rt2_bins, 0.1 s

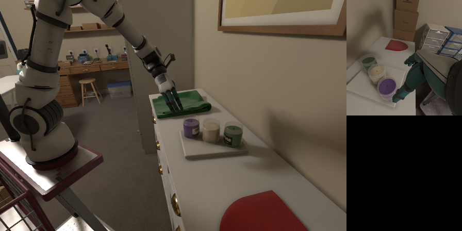R 666 -434 198, 26 -34 -90, -81 -59 -1, 96, tips 15 -12 123, 21 103 125, 4 106 126, -13 106 122. Camera 74 -806 497, 73 50 -46, 54 -84 -5

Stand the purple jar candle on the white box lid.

0 124 131 131 128 128 128 0 128 128 128 128 128 128 128 128 128 128 128 128
